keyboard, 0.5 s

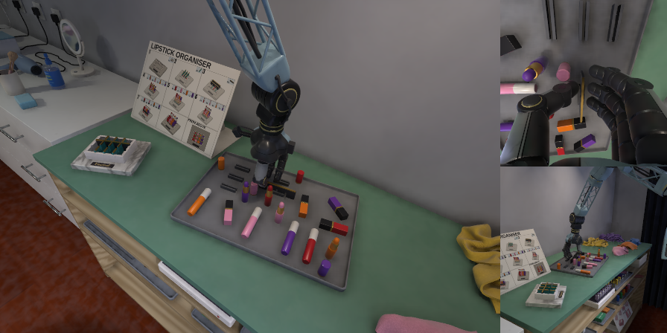R 86 523 573, 4 99 9, 40 -10 91, 12, tips 0 -19 176, 30 17 178, 0 16 178, -30 17 178. Camera 581, 5 65 76, 100 -8 0

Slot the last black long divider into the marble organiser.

> f12
